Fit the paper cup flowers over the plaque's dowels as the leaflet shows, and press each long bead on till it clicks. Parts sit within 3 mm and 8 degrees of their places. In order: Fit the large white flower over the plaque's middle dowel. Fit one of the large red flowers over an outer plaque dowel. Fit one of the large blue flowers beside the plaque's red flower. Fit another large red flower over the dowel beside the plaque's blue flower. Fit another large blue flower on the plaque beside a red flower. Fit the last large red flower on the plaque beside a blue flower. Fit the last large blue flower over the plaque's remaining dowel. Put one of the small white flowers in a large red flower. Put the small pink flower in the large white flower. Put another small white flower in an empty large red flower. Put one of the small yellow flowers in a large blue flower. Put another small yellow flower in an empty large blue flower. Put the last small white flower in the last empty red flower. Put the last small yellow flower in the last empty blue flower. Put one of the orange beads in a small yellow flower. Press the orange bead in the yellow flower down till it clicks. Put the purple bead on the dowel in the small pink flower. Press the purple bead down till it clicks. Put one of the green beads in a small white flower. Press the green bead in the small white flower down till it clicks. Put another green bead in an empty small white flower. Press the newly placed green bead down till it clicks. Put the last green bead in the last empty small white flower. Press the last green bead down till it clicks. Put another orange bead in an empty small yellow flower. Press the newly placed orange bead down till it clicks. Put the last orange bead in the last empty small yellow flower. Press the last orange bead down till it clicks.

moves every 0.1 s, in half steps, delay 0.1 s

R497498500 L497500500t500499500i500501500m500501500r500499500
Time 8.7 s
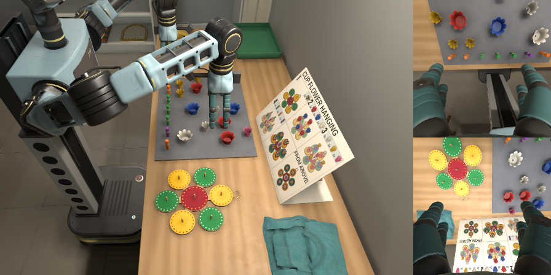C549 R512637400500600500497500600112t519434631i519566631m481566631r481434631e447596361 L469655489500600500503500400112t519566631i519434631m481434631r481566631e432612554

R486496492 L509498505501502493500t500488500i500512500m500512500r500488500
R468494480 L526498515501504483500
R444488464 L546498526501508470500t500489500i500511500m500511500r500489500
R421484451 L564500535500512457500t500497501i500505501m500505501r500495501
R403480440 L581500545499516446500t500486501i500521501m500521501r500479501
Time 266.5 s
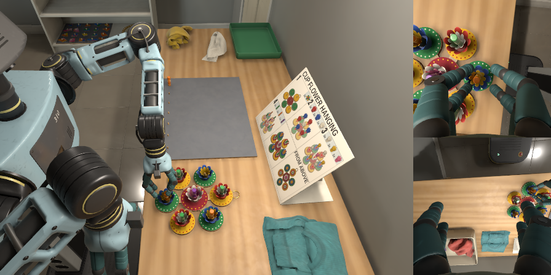C549 R465629299500600500497500600112t519434631i519566631m481566631r481434631e412606254 L471692368509593463402501480024t519520631i519480631m481476634r481520631e450620463

L529470639500456500500e423490605
L528478646500452500500e414498601
L526484646502452501500e409504594
L522488648502450501500
L517490650502450501500
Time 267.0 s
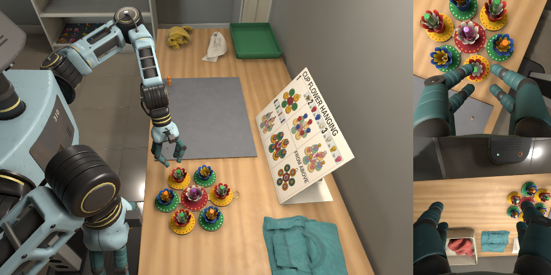C549 R465629299500600500497500600112t519434631i519566631m481566631r481434631e412606254 L477687395519592467413501451024t519520631i519480631m481480632r481520631e433620483

L515492651502450501500
L512496651502450501500
L509498651502450501500
L503500652502450501500
L501500652502450501500
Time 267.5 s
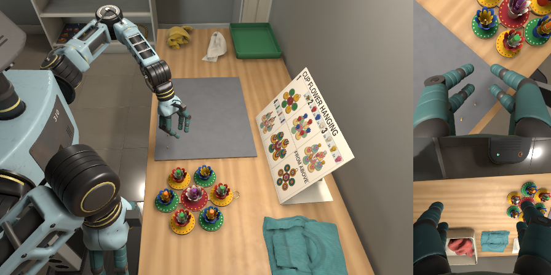C549 R465629299500600500497500600112t519434631i519566631m481566631r481434631e412606254 L480685422528592473431500427024t519520631i519480631m481480632r481520631e415626495

L496502652502450501500
L493502652503450500500
L489504654503450500500
L485506653502450501500
L481506652502450501500e425542495
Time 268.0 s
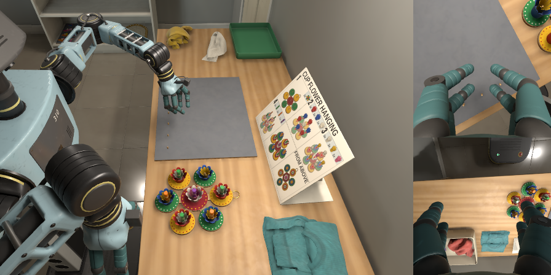C549 R465629299500600500497500600112t519434631i519566631m481566631r481434631e412606254 L480686455536592485462499407024t519520631i519480631m481480632r481520631e391637500

L477508650502450501500
L473508649502450501500
L470510646502450501500
L466512648502450501500e453528489
L464514647502450501500e460524489
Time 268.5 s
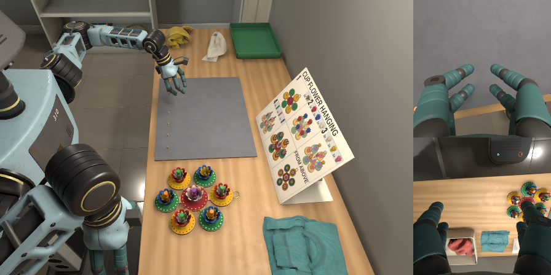C549 R465629299500600500497500600112t519434631i519566631m481566631r481434631e412605254 L477687482538592496492499400024t519520631i519480631m481480632r481520631e381643498

L460516646503450502500e465520490
L459518641504452501500e472516491
L457522631503456500500e476512492
L461524612503462500500e482508494
L467528588502470501500e488506496
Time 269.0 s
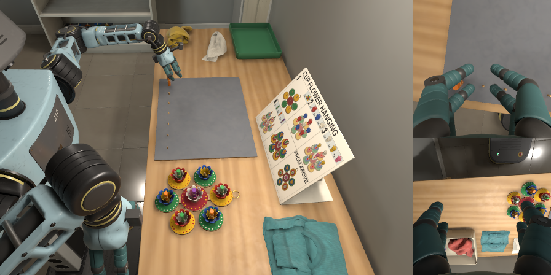C549 R465629299500600500497500600112t519434631i519566631m481566631r481434631e412605254 L469691513537593509527499404024t519520631i519480631m481480632r481520631e373647496

L475524562502478501500
L485516536
hold
L496502505
hold
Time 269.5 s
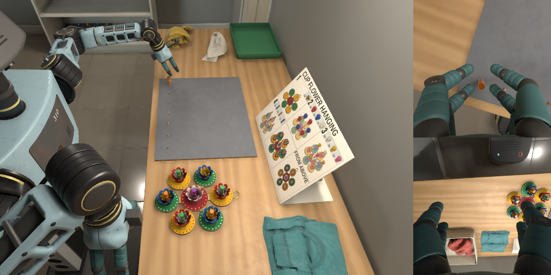C549 R465629299500600500497500600112t519434631i519566631m481566631r481434631e412606254 L465695523535593513538499407024t519520631i519480631m481480632r481520631e372648496

hold
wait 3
L498498496
hold
hold
hold
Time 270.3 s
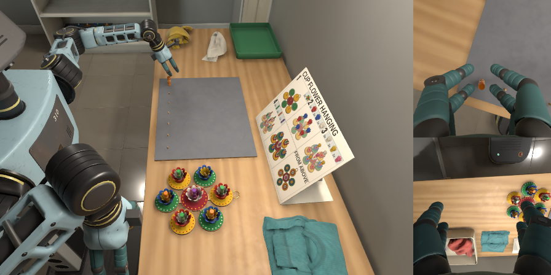C549 R465629299500600500497500600112t519434631i519566631m481566631r481434631e412606254 L465695522535593514538500407024t519520631i519480631m481480632r481520631e372648496

hold
L497510498
L494522498
L492534497502500501500
L494538498t500494500i500505500m500506500r500495500
L494536498
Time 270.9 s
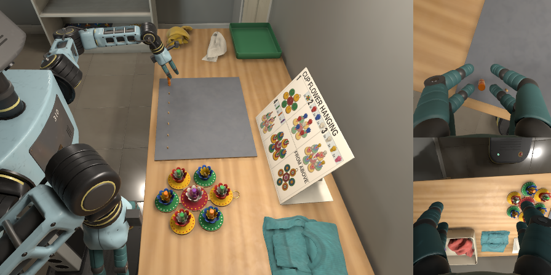C549 R465629299500600500497500600112t519434631i519566631m481566631r481434631e412606254 L465699522535593514538500407024t519520631i519480631m481480631r481520631e371648496

L496530499t500494500i500505500m500506500
Lt500494500i500505500m500506500r500495500
L498508499t500494500i500505500m500506500r500495500
Lt500494500i500505500m500504500
Lt500494500i500505500m500501499r500501500
